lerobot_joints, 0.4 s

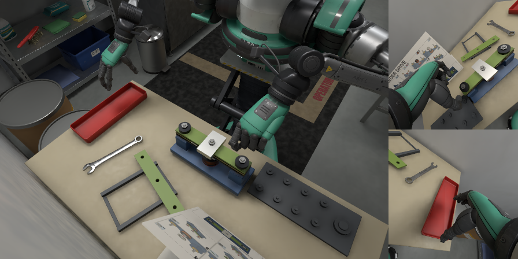R joints 89 102 -83 139 -119 64 -124, 404 -341 956, 0 2 -100, 98 -19 -1, 96, tips 15 -12 123, 21 106 124, 4 106 125, -13 107 122, -28 104 102. L joints 91 70 -66 134 72 -80 50, 432 174 1038, -1 0 -100, -97 23 1, 37, tips 16 -9 118, 15 -79 111, 6 -43 74, -10 -40 66, -22 -39 59. Torso joints 236. Base. Camera 772 282 1542, -46 -38 -80, -60 80 -3
{"right_j1.pos": 89.4, "right_j2.pos": 101.5, "right_j3.pos": -82.9, "right_j4.pos": 138.5, "right_j5.pos": -118.6, "right_j6.pos": 64.2, "right_j7.pos": -124.5, "right_grip.pos": 100, "right_thumb_x.pos": 15.0, "right_thumb_y.pos": -12.0, "right_thumb_z.pos": 123.1, "right_index_x.pos": 21.1, "right_index_y.pos": 105.6, "right_index_z.pos": 124.2, "right_middle_x.pos": 4.0, "right_middle_y.pos": 106.3, "right_middle_z.pos": 125.3, "right_ring_x.pos": -12.5, "right_ring_y.pos": 106.7, "right_ring_z.pos": 121.6, "right_little_x.pos": -28.1, "right_little_y.pos": 104.4, "right_little_z.pos": 102.2, "left_j1.pos": 90.7, "left_j2.pos": 70.3, "left_j3.pos": -66.3, "left_j4.pos": 134.3, "left_j5.pos": 72.2, "left_j6.pos": -80.2, "left_j7.pos": 50.1, "left_grip.pos": 38, "left_thumb_x.pos": 15.6, "left_thumb_y.pos": -9.5, "left_thumb_z.pos": 118.0, "left_index_x.pos": 15.5, "left_index_y.pos": -79.4, "left_index_z.pos": 111.1, "left_middle_x.pos": 6.0, "left_middle_y.pos": -43.4, "left_middle_z.pos": 74.1, "left_ring_x.pos": -9.9, "left_ring_y.pos": -40.3, "left_ring_z.pos": 66.0, "left_little_x.pos": -21.7, "left_little_y.pos": -38.9, "left_little_z.pos": 59.3, "t1.pos": 236.4, "forward.pos": 0.0, "left.pos": 0.0, "turn_left.pos": 0.0}

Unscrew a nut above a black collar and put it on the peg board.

{"right_j1.pos": 89.4, "right_j2.pos": 101.5, "right_j3.pos": -82.9, "right_j4.pos": 138.5, "right_j5.pos": -118.7, "right_j6.pos": 64.2, "right_j7.pos": -124.5, "right_grip.pos": 100, "right_thumb_x.pos": 14.9, "right_thumb_y.pos": -12.0, "right_thumb_z.pos": 123.1, "right_index_x.pos": 21.1, "right_index_y.pos": 105.6, "right_index_z.pos": 124.2, "right_middle_x.pos": 3.9, "right_middle_y.pos": 106.3, "right_middle_z.pos": 125.3, "right_ring_x.pos": -12.6, "right_ring_y.pos": 106.7, "right_ring_z.pos": 121.6, "right_little_x.pos": -28.2, "right_little_y.pos": 104.3, "right_little_z.pos": 102.2, "left_j1.pos": 87.3, "left_j2.pos": 72.8, "left_j3.pos": -66.1, "left_j4.pos": 131.6, "left_j5.pos": 77.2, "left_j6.pos": -71.3, "left_j7.pos": 34.3, "left_grip.pos": 17, "left_thumb_x.pos": 16.4, "left_thumb_y.pos": -25.7, "left_thumb_z.pos": 106.2, "left_index_x.pos": 16.8, "left_index_y.pos": -68.5, "left_index_z.pos": 107.3, "left_middle_x.pos": 6.0, "left_middle_y.pos": -43.4, "left_middle_z.pos": 74.0, "left_ring_x.pos": -9.9, "left_ring_y.pos": -40.4, "left_ring_z.pos": 66.0, "left_little_x.pos": -21.5, "left_little_y.pos": -38.8, "left_little_z.pos": 59.2, "t1.pos": 236.4, "forward.pos": -0.2, "left.pos": 0.0, "turn_left.pos": 0.0}
